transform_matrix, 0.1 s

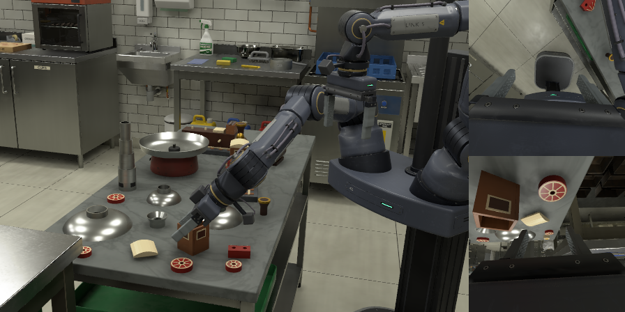R 755 -64 876, 52 -45 -72, 65 76 -1, 66. L 429 122 1132, 0 0 -100, 0 -100 0, 110. Base. Camera 1289 960 1441, -53 -79 -31, -84 54 3
right matrix: -0.550 0.655 0.519 0.755 0.471 0.756 -0.455 -0.064 -0.690 -0.006 -0.724 0.876; gripper: 0.066
left matrix: 1.000 0.000 -0.001 0.429 0.000 -1.000 -0.001 0.122 -0.001 0.001 -1.000 1.132; gripper: 0.110
base: 0.000 0.000 0.000

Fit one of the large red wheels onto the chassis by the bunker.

right matrix: -0.573 0.586 0.573 0.761 0.417 0.810 -0.412 -0.049 -0.706 0.003 -0.708 0.835
left matrix: 1.000 0.000 -0.001 0.429 0.000 -1.000 0.000 0.122 -0.001 0.000 -1.000 1.132
